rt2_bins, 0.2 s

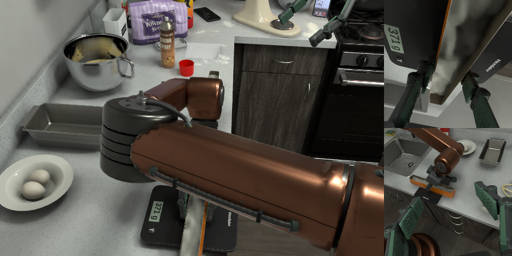R 509 -123 387, 20 80 -57, 98 -18 8, 96. L 463 211 48, -39 41 -83, -73 -69 0, 47. Camera 53 567 739, 60 -49 -64, -63 -78 1

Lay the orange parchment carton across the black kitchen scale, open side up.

0 128 128 128 128 128 128 78 128 128 128 128 128 128 175
